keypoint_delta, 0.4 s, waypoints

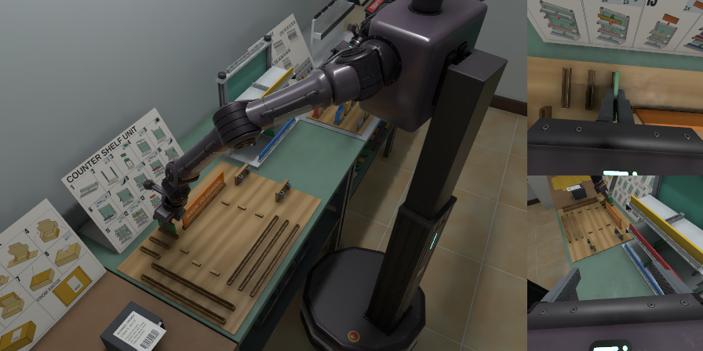R 254 824 1410, -66 54 -52, -62 0 79, 110. L -316 1078 912, -30 94 17, 50 0 87, 5. Base. Camera 1137, 0 69 72, 100 0 0

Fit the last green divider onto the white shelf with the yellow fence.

R500500500 L514414520503499505504499516 B500500500
